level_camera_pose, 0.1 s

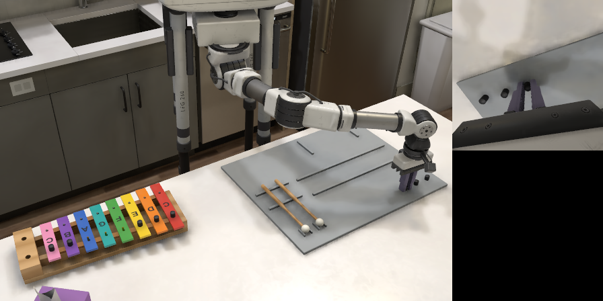R 544 1016 1215, -1 100 -1, -90 -1 -43, 13. Base. Camera 1041, 0 59 81, 100 0 0
R636754554499600499410499457013 B500500500

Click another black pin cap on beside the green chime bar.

R636752554499600499410499457000
